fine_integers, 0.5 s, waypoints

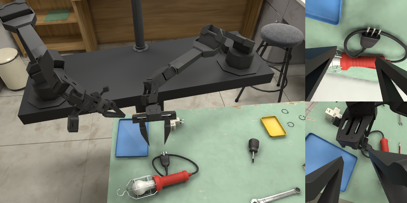R 422 -157 183, 15 72 -68, 77 34 54, 34. L 479 -47 72, 62 -6 -78, 13 99 3, 52. Camera 933 -122 760, -68 10 -72, 19 98 -4
42206,-15653,18294,-12465,-23919,-11361,3401,47931,-4719,7241,1761,24570,-179,5236

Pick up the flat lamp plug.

42197,-15719,18263,-12532,-23755,-11381,3431,51061,-2277,1841,1208,26067,-785,4836
